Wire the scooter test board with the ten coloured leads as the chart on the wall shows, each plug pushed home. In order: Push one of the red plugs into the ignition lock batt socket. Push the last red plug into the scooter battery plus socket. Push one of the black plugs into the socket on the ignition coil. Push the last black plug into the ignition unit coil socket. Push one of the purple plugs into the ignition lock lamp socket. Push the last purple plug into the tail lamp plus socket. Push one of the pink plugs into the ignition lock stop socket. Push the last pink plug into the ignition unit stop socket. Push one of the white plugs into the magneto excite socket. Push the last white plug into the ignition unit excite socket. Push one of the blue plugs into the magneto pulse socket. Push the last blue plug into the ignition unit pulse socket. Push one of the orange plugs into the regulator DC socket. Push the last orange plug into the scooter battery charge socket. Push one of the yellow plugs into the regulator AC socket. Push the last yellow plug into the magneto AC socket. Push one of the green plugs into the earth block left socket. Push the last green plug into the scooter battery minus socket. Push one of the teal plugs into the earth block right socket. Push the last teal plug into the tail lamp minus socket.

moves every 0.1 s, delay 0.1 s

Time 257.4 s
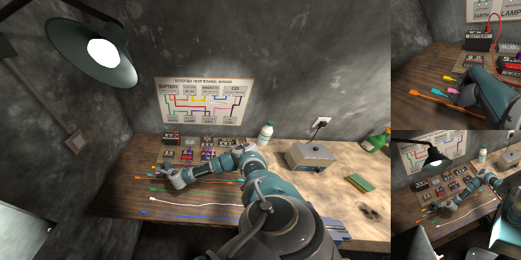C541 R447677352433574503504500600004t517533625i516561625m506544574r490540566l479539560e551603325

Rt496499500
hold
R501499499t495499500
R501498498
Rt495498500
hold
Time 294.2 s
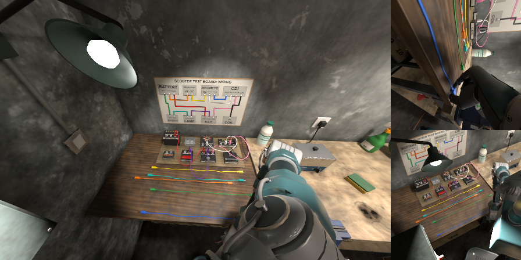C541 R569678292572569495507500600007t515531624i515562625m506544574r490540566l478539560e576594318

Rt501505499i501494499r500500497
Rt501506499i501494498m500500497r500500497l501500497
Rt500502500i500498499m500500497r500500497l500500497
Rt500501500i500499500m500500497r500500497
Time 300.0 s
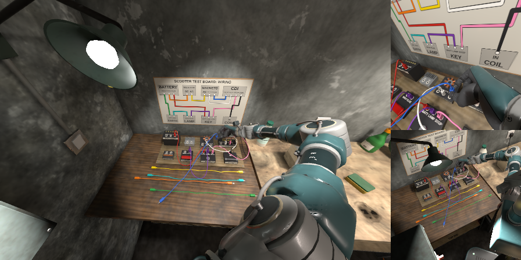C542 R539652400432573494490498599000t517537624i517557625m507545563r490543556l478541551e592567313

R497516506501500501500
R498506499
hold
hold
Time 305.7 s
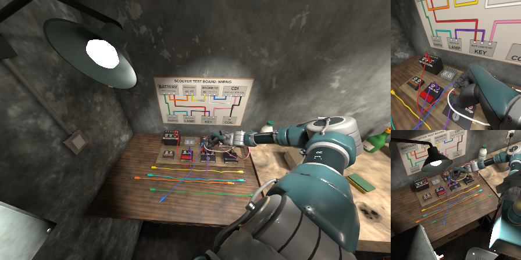C542 R516649380434575492484497599006t515532624i516563625m506542572r490540565l478539559e594563311

R481500474500497500500m500501502l501500501
R480501473500497500500
R479502472501497500500t501497501
R478502471501497500500m500500501
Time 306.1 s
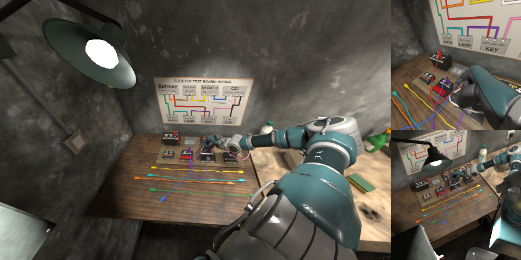C542 R510650372434575488480498598002t513536623i516563625m506543574r490540566l479539559e594563311

R474503469500496500500t504492502
R466506462499493499500t506488503
R460510455499490499500t508484505
R455512450499487500500t512476507
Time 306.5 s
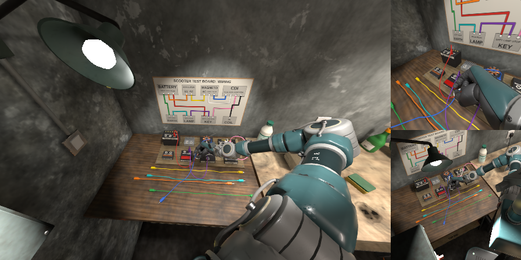C542 R498653358436575484471497596000t504551616i516563625m506543574r490540566l479539560e592567310

R452515445497485501500t515468511
R448516438496482501500t522460513
R443516430495480501500t532453516e475525517
R439517423493478502500t538448519e468526521
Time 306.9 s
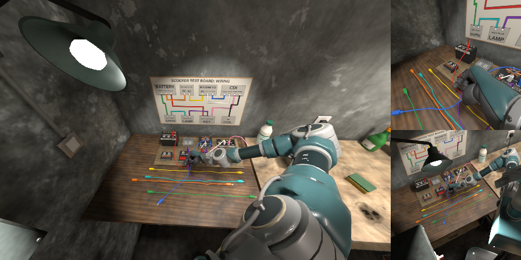C542 R487659347442578477457495590000t486558607i516562625m506545574r490542564l479539560e587572310

R499491497500503500500t543445520i500498500r500499501e504501496 B499500502
R510485506t544443519
Rt546449513r500499501
Rt534461503
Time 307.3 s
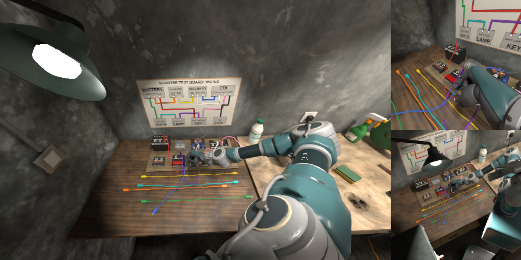C542 R490658349443580480458492590000t501538621i516561625m506543574r489542564l479539560e588571309

hold
R488503478t540453509r500499501
R486506483t547453513
R483505483
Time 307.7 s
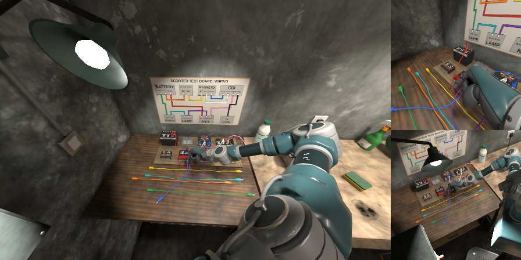C542 R491657354443580481457491590000t479543612i516561625m506543574r490541566l479539560e587571313

R485502481t549456513
R488501480t551459513
R490501480t550461513
R490502482t552462513
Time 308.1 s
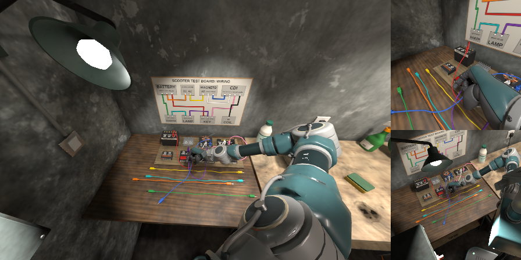C542 R491657354444580481456491590000t478538612i516561625m506543574r490541566l479539560e589571312

Rt550463513
R489503483t552465513
R489502484t550466513
R493501488t552467513
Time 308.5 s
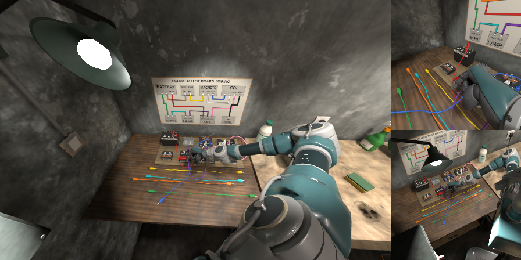C542 R492657355444580480456491590000t480537613i516561625m506543574r490541566l479539560e589571313

R497500493t550468512
R502498498t548470511
R504496501t545472508
R505493502t538474506
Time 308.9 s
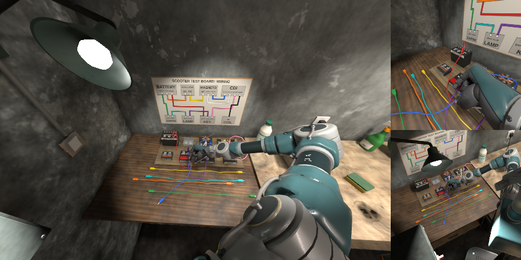C542 R496656361443580480457492590004t501533622i516561625m506543574r490541566l479539560e590571312

R505490504t535476503e504507494
R504490504e504504495
R504492502t525479501
R499493499498500501500t520482501
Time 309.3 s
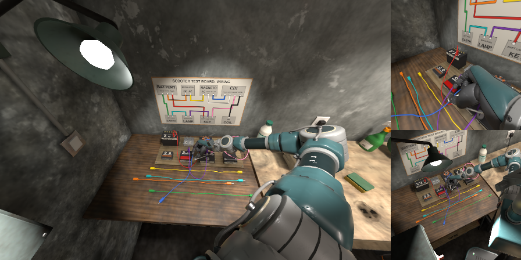C542 R500652366443579478457493590009t517528625i516561625m506543574r490541566l479539560e592571311

Rt516484501
Rt514486501
R496500493t512487501
Rt511488501
R497500494t510489501
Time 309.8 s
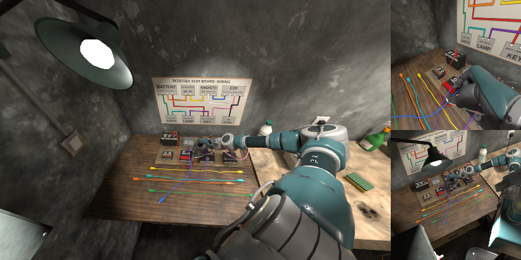C542 R501651367442579478457494590009t519528625i516561625m506543574r490541566l479539560e592570311

R500499500t509490501
R505497508t508491501
R508493513t506492501
R510490516t503495501
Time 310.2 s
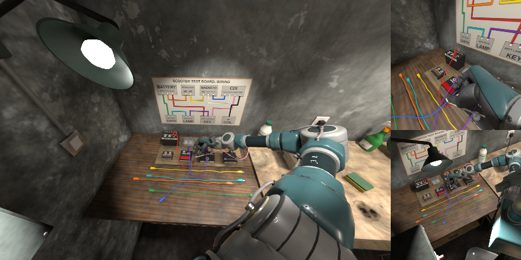C542 R503650370442578477457494590012t522525626i516561625m506543574r490541566l479539560e593571311

R509490515t499499500
R507491511t497503500
R504494506t496505499
Rt495508499
